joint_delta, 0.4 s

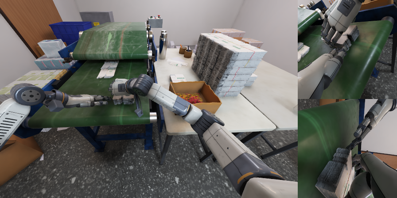R joints 63 10 -59 94 -142 61 144, 541 108 35, 76 0 -65, 0 100 0, 96, tips 15 -18 120, 21 110 122, 3 102 125, -13 100 122, -28 101 104. L joints 28 64 -11 112 86 -78 -3, 418 236 -2, -8 -14 -99, -83 56 -1, 30, tips 56 -104 74, 27 -144 97, 5 -154 102, -18 -145 97, -40 -123 85. Torso joints 380. Camera 122 -4 376, 72 -3 -69, -5 -100 0

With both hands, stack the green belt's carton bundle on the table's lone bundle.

R500500499498500502499488t500522506i499491502m500491500r500501500l500499500 L519485481517481495529501t500500500m500500500r500501501l500500500
